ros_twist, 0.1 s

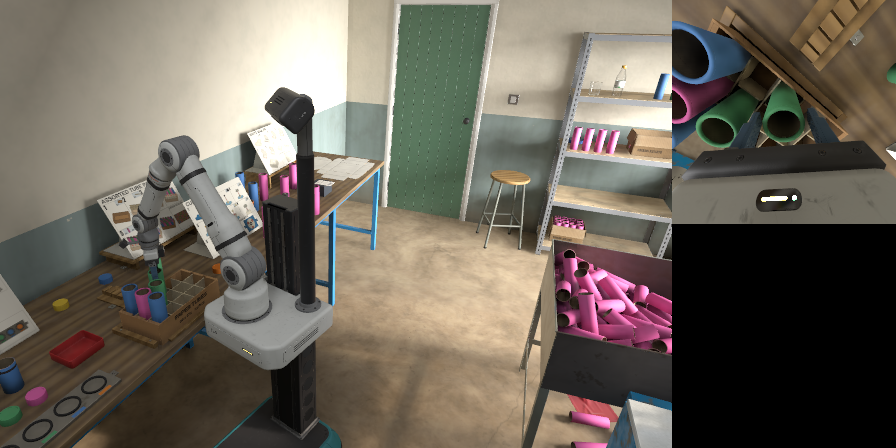R 108 -453 164, 0 0 -100, -54 -84 0, 66. Base. Camera 837 917 1057, -73 -53 -43, -59 81 1

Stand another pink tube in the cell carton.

twist: {linear: {x: -0.036, y: 0.001, z: 0.180}, angular: {x: 0.00, y: 0.00, z: 0.00}}
gripper: {position: 0.076}
cmd_vel: {linear: {x: 0.000, y: 0.000}, angular: {z: 0.00}}
